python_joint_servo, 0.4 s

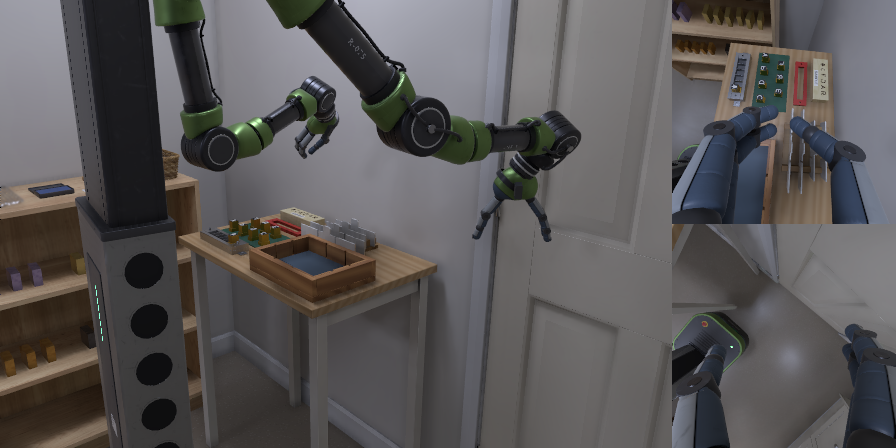R joints 6 37 53 29 -116 36, 652 -214 220, 13 10 -99, 78 -63 4, 126, tips 0 -75 146, 12 74 147, -12 74 147. L joints 12 2 110 -28 -67 162, 507 445 311, -9 61 -79, 99 15 0, 13, tips 0 15 145, 12 -15 147, -12 -15 147. Torso joints 843. Base. Camera -322 -1065 639, 50 81 -31, 85 -52 0
right.servo_j([0.097, 0.642, 0.917, 0.505, -2.016, 0.631])
right.gripper.move(0.126)
right.move_thumb(0.000, -0.075, 0.146)
right.move_index(0.012, 0.074, 0.147)
right.move_middle(-0.012, 0.074, 0.147)
left.servo_j([0.208, 0.038, 1.928, -0.487, -1.174, 2.832])
left.gripper.move(0.013)
left.move_thumb(0.000, 0.015, 0.145)
left.move_index(0.012, -0.015, 0.147)
left.move_middle(-0.012, -0.015, 0.147)
torso.move(0.843)
base.move(0.000, 0.000, 0.000)

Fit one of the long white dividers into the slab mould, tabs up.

right.servo_j([0.095, 0.640, 0.923, 0.506, -2.018, 0.634])
left.servo_j([0.212, 0.037, 1.928, -0.482, -1.173, 2.829])
base.move(0.019, -0.102, -0.002)
